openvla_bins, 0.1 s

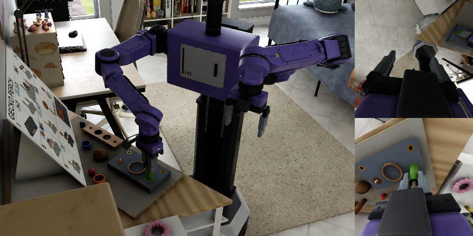R -99 172 1350, -3 83 56, 68 43 -60, 24. L 198 23 1119, -2 81 58, -86 -32 41, 94. Base. Camera 1006, 3 -83 -56

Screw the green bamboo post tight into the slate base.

128 128 128 127 162 152 33 128 128 128 128 128 128 255 128 128 128
